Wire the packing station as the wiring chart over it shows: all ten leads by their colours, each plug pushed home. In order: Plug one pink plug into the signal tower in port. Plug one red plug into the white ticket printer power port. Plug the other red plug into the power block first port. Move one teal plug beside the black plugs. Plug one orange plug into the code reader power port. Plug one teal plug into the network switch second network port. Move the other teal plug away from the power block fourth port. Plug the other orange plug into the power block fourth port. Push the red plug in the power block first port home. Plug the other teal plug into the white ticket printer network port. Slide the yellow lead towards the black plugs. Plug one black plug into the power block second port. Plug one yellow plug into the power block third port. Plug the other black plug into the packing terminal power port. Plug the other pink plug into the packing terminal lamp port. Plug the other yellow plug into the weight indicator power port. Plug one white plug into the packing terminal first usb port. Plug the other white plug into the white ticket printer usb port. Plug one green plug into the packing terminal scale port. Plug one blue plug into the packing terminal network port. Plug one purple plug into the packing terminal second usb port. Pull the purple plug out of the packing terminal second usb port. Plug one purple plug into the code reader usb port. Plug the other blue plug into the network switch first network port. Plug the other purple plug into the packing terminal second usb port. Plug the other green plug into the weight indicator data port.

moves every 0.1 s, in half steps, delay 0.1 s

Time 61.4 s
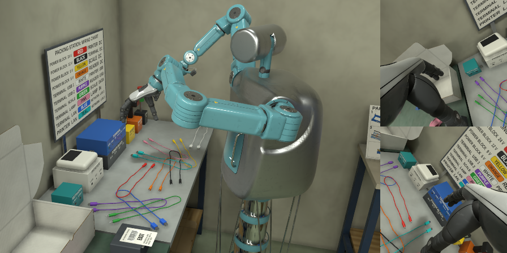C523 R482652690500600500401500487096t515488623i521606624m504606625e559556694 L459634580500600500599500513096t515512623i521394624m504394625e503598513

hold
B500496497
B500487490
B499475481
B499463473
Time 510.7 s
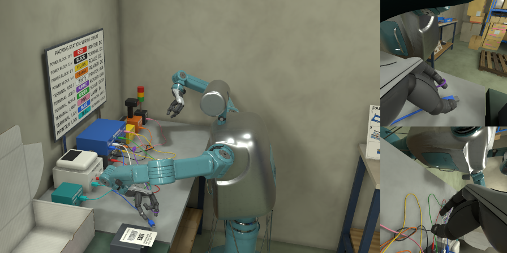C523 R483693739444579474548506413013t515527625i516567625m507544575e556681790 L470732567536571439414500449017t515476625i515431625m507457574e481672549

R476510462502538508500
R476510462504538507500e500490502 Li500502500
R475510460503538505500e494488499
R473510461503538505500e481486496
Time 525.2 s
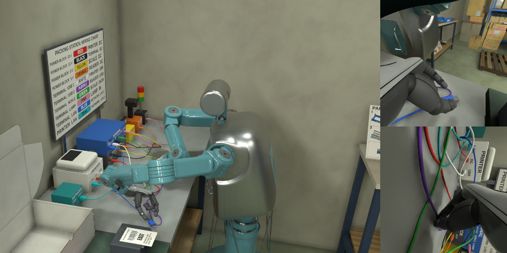C523 R464738667480565573404500473000t516539625i517550625m506545563e487684707 L470732567536571439414500449017t515476625i515431625m507457574e481672549

R519474521498512500500m500500501e505456503
R527474529496518499500m500500502e506452511
R532476536491522498500e508452517
R534482542491526498500t500511497i502490497e508456519
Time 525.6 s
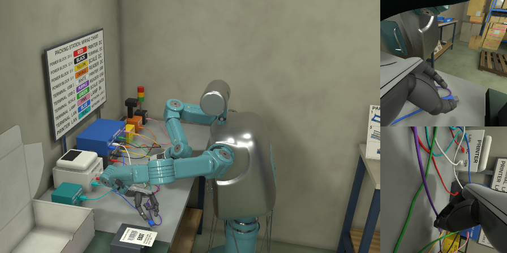C523 R470733673488568572401500484000t516539625i517551625m506545564e489672709 L470732567536571439414500449017t515476625i515431625m507457574e481672549

R537488547489530498500t500512496i502489496e509464521
R537494547489532498500t500514496i502487495m500500499e507472523
R534496544492530500500t500515495i502485494e505480523
R528496537494526499500t501516495i503484494m500500498e505484522
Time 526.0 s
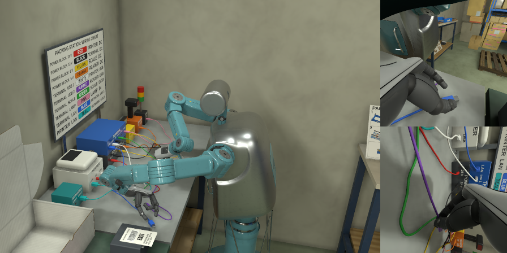C523 R478731682502573569400500503000t515540625i517551626m506545564e490667713 L470732567536571439414500449017t515476625i515431625m507457574e481672549

R523496530494520499500t501515494e505486522
R515498521496514501500t500511496i502488495e503492514
R509500514498510500500t500509497i501490497e502496508
R505500505m500500501
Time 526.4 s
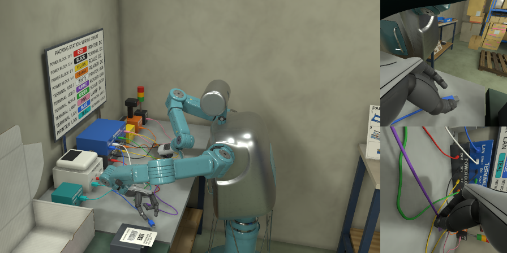C523 R482731688511575565402500517000t515540625i517552626m506545563e491664717 L470732567536571439414500449017t515476625i515431625m507457574e481672549

Rm500500502
hold
hold
R492500493502496500500
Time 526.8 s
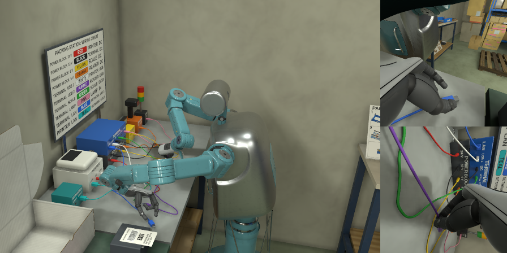C523 R483731688512575565402500518000t515540625i516552626m506545564e491664717 L470732567536571439414500449017t515476625i515431625m507457574e481672549

R483500487504492499500
R472500475506486499500e498508480
R462502465508480500500e495518475
R453506455512474499500e492524473
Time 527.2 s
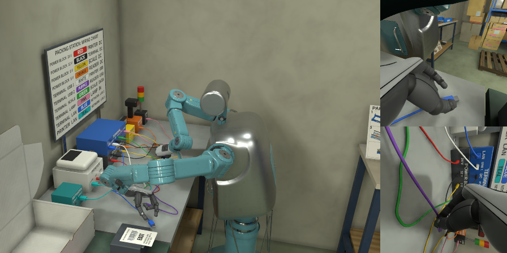C523 R477731683506573569400500509000t515540625i516552626m506545565e490665714 L470732567536571439414500449017t515476625i515431625m507457574e481672549

R449508452514470499500t501511497i502489496e493530467
R453508453513472501500t500512496i502487495m500500499e494530471
R461508459509476502500t501513496i503486495e495530477
R473508469507480503500t501514495i503485494e497522484
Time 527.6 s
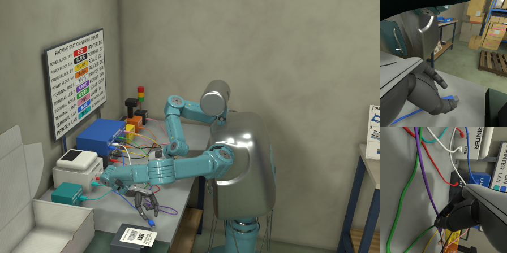C523 R468732674494566574400501491000t515540625i517552626m506545564e489670708 L470732567536571439414500449017t515476625i515431625m507457574e481672549

R483510479504486501500t501516494i503483493m500500499e498518490
R489520488t499515495i500485494e495530497
R494532493t499510497i500489496e494542499
R497532497t501509497i502490496e494538499
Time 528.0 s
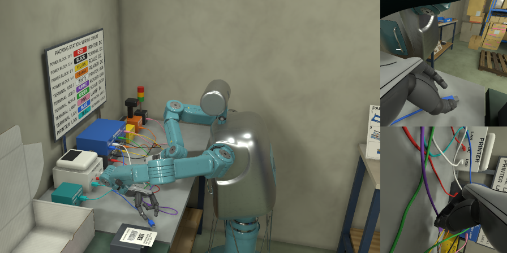C523 R464736670488564575401501484000t515540625i517551626m507545563e488678706 L470732567536571439414500449017t515476625i515431625m507457574e481672549

R500524498m500500501e497524497
R500512498t500509497e498512500
Rt500510497m500500502
R500500500
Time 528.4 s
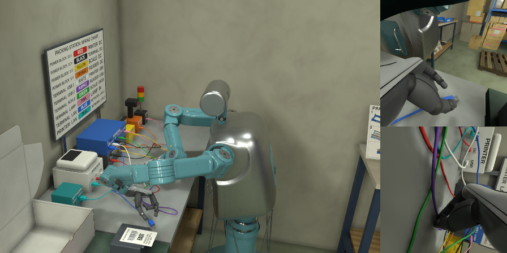C523 R464739670488564575401500483000t516539625i517550625m506545564e487682705 L470732567536571439414500449017t515476625i515431625m507457574e481672549

hold
hold
hold
hold
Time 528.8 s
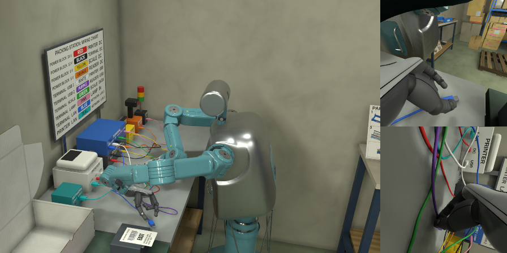C523 R464739670487565575401500483000t516539625i517550625m506545565e487681706 L470732567536571439414500449017t515476625i515431625m507457574e481672549

Rt500509497i501492497m500499501
Rt500501499i500501500m500499503
Rt500491499i499512501m500499507
Rt500487499i498520501m500499508
Rt500487499i498521500m500500506
